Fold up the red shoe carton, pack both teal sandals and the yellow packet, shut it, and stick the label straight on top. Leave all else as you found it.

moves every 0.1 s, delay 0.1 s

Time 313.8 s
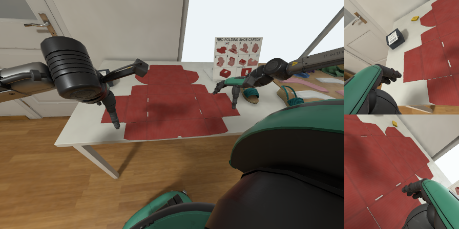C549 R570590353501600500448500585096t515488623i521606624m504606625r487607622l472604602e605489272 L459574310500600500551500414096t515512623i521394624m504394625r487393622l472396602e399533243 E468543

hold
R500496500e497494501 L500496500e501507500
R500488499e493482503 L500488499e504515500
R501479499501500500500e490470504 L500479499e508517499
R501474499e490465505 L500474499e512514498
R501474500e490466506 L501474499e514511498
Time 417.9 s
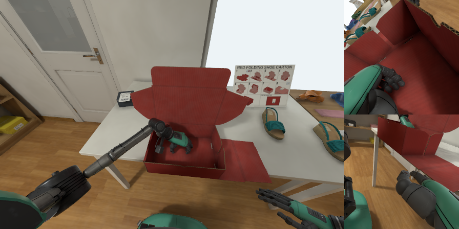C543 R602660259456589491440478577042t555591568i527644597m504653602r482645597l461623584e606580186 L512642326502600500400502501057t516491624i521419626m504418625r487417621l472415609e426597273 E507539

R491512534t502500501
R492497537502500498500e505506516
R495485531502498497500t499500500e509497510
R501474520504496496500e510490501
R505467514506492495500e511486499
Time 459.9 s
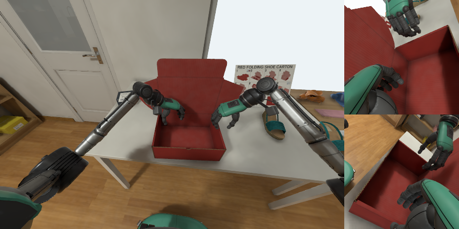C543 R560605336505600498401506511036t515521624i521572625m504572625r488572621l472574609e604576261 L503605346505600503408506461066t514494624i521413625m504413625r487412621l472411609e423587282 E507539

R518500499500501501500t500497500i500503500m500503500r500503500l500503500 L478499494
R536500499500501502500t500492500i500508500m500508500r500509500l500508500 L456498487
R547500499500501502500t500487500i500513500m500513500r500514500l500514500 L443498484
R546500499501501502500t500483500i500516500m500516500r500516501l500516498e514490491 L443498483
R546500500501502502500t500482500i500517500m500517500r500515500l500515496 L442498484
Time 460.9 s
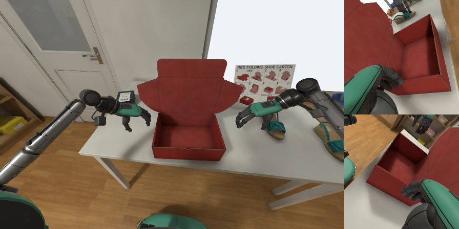C543 R596605336499600499401499515092t515493625i521600625m504600626r488601622l473597606e612570256 L458603333507600504409508460066t514494624i521413625m504413625r487412621l472411609e389578254 E507539

R500500500 L443498484499501500500e483488465
L442498484e490494467
R500500500500500500500 L442498484
L443498484500500500500
L443498484
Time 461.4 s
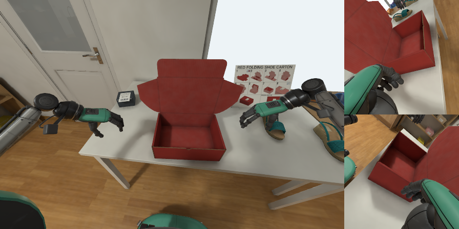C543 R597605336499600499401499515092t515493625i521600625m504600626r488601622l473597606e612570256 L429603325508600504408509461066t514494624i521413625m504413625r487412621l472411609e384576237 E507539

L443498484
L443498483
L446498484499500500500
L464499490
hold
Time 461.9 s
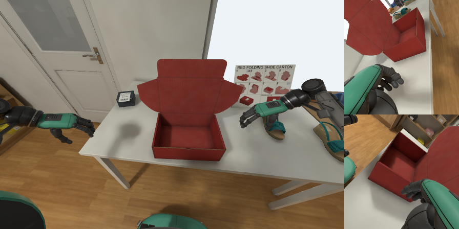C543 R597605336499600499401499515092t515493625i521600625m504600626r488601622l473597606e612570256 L402602318509600504409510460066t514494624i521413625m504413625r487412621l472411609e385577230 E507539

R500500500 L498500499
hold
hold
B500498500
B501493500
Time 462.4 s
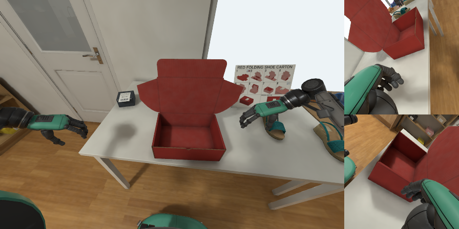C543 R597605336499600499401499515092t515493625i521600625m504600626r488601622l473597606e612570256 L400602317508600504409509460066t514494624i521413625m504413625r487412621l472411609e385577230 E507539

B502485500
B503477500
B503469500
B504462500
B504456500
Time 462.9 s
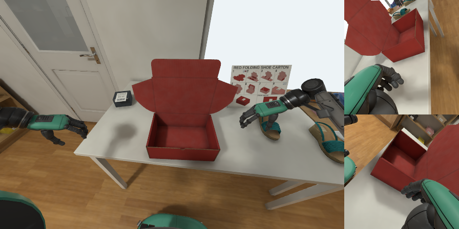C543 R597605336499600499401499515092t515493625i521600625m504600626r488601622l473598606e614570256 L400602317508600504409509460066t514494624i521413625m504413625r487412621l472411609e387577230 E507539

B505450500
B506444500
B507438500
B507434500
B507432501
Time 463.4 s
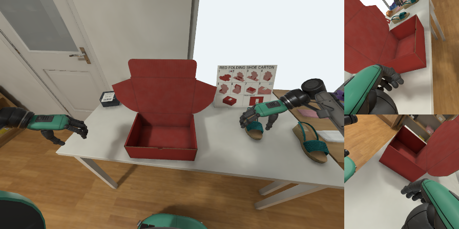C543 R597605336499600499401499515092t515493625i521600625m504600626r488601622l473598606e616570256 L400602317508600504409509460066t514494624i521413625m504413625r487412621l472411609e389577230 E507539

B508430501
B508429500
B508428500
B507430500
B507431501
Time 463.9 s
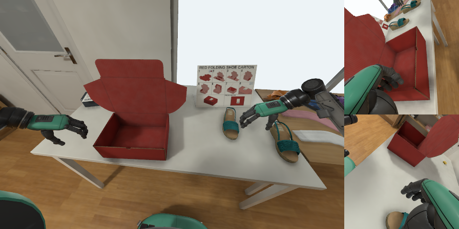C543 R597605336499600499401499515092t515493625i521600625m504600626r488601622l473598606e616570256 L400602317508600504409509460066t514494624i521413625m504413625r487412621l472411609e388577230 E507539

B507434500
B507438500
B506443500
B506448501
B505453500
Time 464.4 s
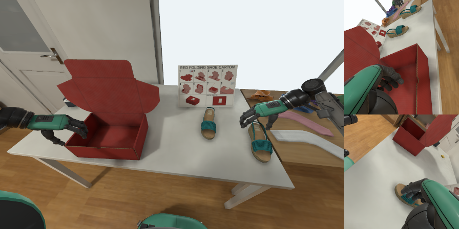C543 R597606336499600499401499515092t515493625i521600625m504600626r488601622l473598605e614570256 L400602317508600504409509460066t514494624i521413625m504413625r487412621l472411609e387577230 E507539

B504460500
B503468500
B503476500
B502483500
B501491500
